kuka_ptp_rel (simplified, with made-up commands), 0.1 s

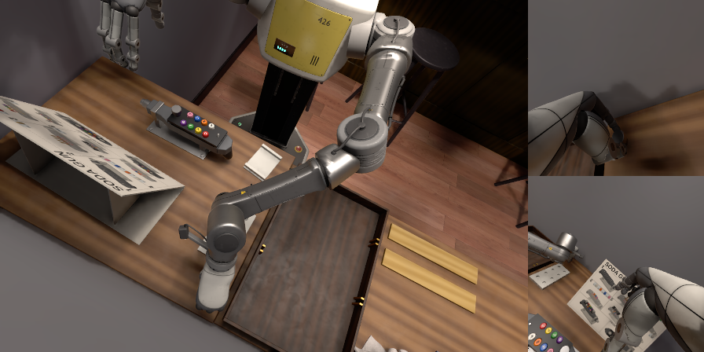R joints 89 81 -41 109 -91 98 -130, 514 -258 374, 0 0 -100, 100 0 0, 104, tips 9 -10 133, 25 112 135, 7 113 135, -11 113 131. L joints 92 20 -102 56 68 -57 84, 860 34 28, 0 0 -100, -97 -26 0, 11, tips 15 -30 135, 17 -67 136, 7 -47 79, -11 -44 70. Torso joints 654. Base. Camera 882 40 766, -46 1 -89, -34 92 19

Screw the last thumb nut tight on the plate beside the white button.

L: PTP_REL {A1 0.07, A2 0.09, A3 0.04, A4 0.11, A5 0.01, A6 -0.06, A7 0.00}
L: GRIP(0.0)
L: SET_thumb({thumb_x 0.6, thumb_y -1.2, thumb_z -0.3})
L: SET_index({index_x 0.2, index_y 1.1, index_z 0.0})
L: SET_ring({ring_x 0.0, ring_y 0.1, ring_z -1.5})
